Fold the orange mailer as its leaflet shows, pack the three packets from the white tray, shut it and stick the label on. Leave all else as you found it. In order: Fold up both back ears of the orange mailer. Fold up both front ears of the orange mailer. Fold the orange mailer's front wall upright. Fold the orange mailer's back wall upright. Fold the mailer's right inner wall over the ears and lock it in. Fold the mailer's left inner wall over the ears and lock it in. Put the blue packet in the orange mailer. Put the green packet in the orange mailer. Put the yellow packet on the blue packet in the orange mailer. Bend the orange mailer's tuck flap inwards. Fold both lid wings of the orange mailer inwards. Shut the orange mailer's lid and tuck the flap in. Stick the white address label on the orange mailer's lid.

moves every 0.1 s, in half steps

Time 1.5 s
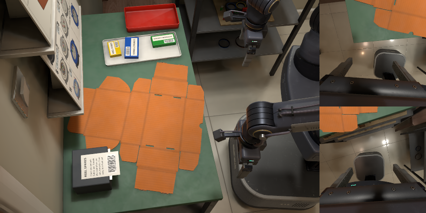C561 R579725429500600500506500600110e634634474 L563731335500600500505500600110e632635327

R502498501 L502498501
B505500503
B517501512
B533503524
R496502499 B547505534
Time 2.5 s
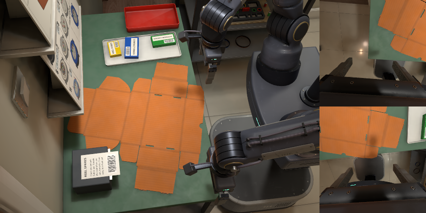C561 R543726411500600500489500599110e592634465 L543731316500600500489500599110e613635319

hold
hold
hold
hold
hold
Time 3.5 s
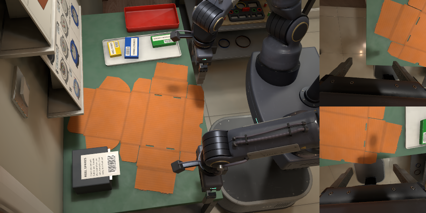C561 R537728414499600500492500600110e588635463 L536733318499600500492500600110e605637319

R428534531499512504460 L404524535500512503460
R431532534499512504500 L408522533501512506460
R429532533499512504460 L405524534501514506460
R428534534499512504460 L404524532501512506465
R429534533499512504460 L404524532502512504461
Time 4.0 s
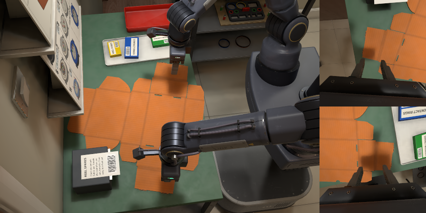C561 R519737422497600499503501600053e577639461 L511739327497600501503499600043e583646321

R429532533499512504465 L404524532502512504500
R428534531499512504461 L405526534501512506471
R428542531499512504500 L408532533499512504500
R436552525499512504500 L418540531499510504500
R450568514 L440562526500508503500
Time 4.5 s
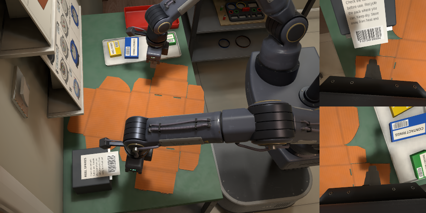C561 R500748430494600499513502599000e564647459 L487748336494600502513498599000e564661327

R469578500 L464576519
R487556497 L484558510
L497522503
R503498500
hold
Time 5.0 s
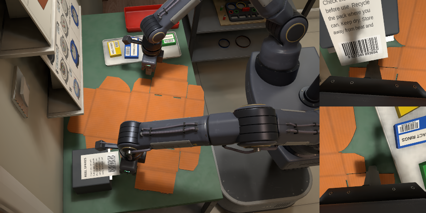C561 R496759430493600499515502599000e557653457 L482759338494600503515498599000e558669329

hold
hold
L503496500
R503496500
hold
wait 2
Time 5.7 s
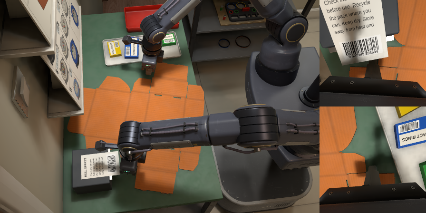C561 R496758430493600499515502599000e558653457 L482758338494600503515498599000e558669329

R498508499 L502508501
R498518496 L500518503
R498522496 L500522503
R501516498 L500516500
R502506501
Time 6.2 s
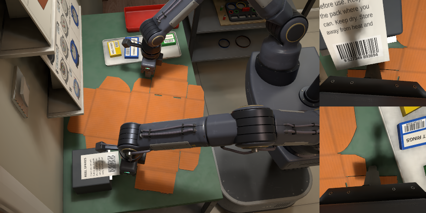C561 R496762429493600499514502599000e556654456 L482762339493600503515498599000e557670329

R502506501
L503506500
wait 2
R501504498 L503504503
R501502496 L503502505
R500500487 L504500514
R499500479 L505500522
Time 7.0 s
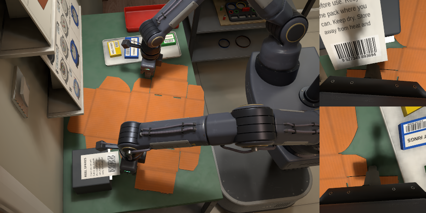C561 R495762428493600499514502599000e555655456 L482762340494600502515499599000e557670330

R500496482 L505496519
R500490490 L504490511
R500482490 L504482511502500501500
R500476490 L504478514
R500474487 L503474515
